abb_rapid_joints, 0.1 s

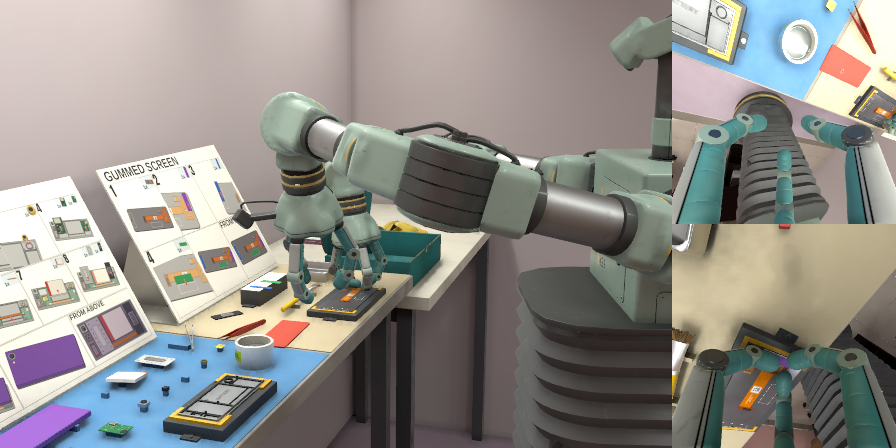R joints 95 52 -93 93 -118 117 17, 486 -316 13, -16 5 -99, -95 26 17, 13, tips 0 -14 130, 12 5 131, -14 8 133. L joints 107 27 -93 81 -98 106 -29, 536 87 138, -7 -25 -97, 64 -76 15, 46, tips 0 31 147, 27 -15 147, -27 -15 146. Torso joints 251. Camera 416 1206 458, 8 -98 -20, -100 -8 -1
T_ROB_R: MoveAbsJ [94.6,52.0,-93.0,92.7,-118.4,117.2,17.0], vmax, fine, tool0;
T_ROB_R: g_MoveTo 13.1;
T_ROB_R: Set_thumb [0.0,-13.8,129.6];
T_ROB_R: Set_index [12.4,5.5,131.2];
T_ROB_R: Set_middle [-14.1,8.2,132.7];
T_ROB_L: MoveAbsJ [107.4,26.5,-92.9,80.8,-97.6,106.3,-29.2], vmax, fine, tool0;
T_ROB_L: g_MoveTo 45.7;
T_ROB_L: Set_thumb [0.0,30.8,146.9];
T_ROB_L: Set_index [26.7,-15.5,146.7];
T_ROB_L: Set_middle [-26.8,-15.1,146.3];
Set_torso [250.7];

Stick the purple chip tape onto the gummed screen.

T_ROB_R: MoveAbsJ [94.4,52.2,-93.0,93.1,-118.4,117.2,17.2], vmax, fine, tool0;
T_ROB_R: g_MoveTo 29.8;
T_ROB_R: Set_thumb [0.0,-26.3,134.7];
T_ROB_R: Set_index [19.3,11.8,133.1];
T_ROB_R: Set_middle [-17.1,9.7,132.8];
T_ROB_L: MoveAbsJ [107.4,26.4,-93.0,80.5,-97.6,106.4,-29.3], vmax, fine, tool0;
T_ROB_L: g_MoveTo 45.6;
T_ROB_L: Set_thumb [0.0,30.5,146.4];
T_ROB_L: Set_index [27.0,-15.5,146.4];
T_ROB_L: Set_middle [-26.8,-15.0,146.4];
